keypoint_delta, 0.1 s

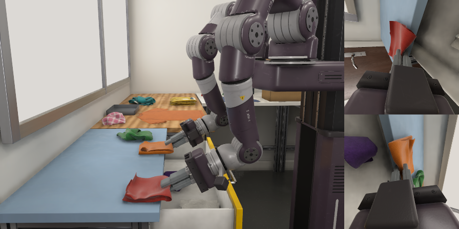R -15 322 1051, -88 45 -13, -45 -89 0, 11. L -16 321 693, -90 44 0, 44 90 0, 7. Base. Camera 1136, 0 19 98, 100 1 0

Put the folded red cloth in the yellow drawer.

R496477501509513500509523500 L495475499511515502511525502 B500500500
